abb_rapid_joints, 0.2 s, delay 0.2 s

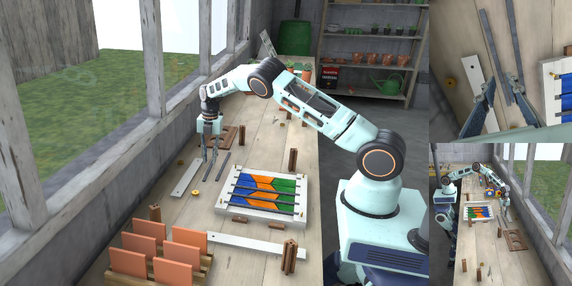R joints 16 61 -32 63 32 63 39, 578 -333 54, 1 0 -100, -100 -6 -1, 26. Torso joints 384. Base. Camera 246 835 708, 23 -87 -43, -96 -26 1
MoveAbsJ [15.5,61.4,-31.8,63.3,31.6,63.0,39.3], vmax, fine, tool0;
g_MoveTo 25.6;
Set_torso [384.3];
Set_base [0.0,0.0,0.0];

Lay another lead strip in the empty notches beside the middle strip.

MoveAbsJ [15.7,63.1,-31.1,63.5,32.0,61.1,39.1], vmax, fine, tool0;
Set_base [0.0,-0.1,0.0];
